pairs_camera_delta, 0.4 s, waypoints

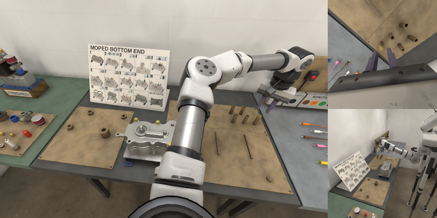R 428 -3 641, -1 71 70, -78 -44 44, 27. Base. Camera 1388, 0 -70 -71

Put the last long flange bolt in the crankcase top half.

position x=+6 y=+26 z=+26 rotation rx=+0.3 ry=-0.4 rz=-0.8
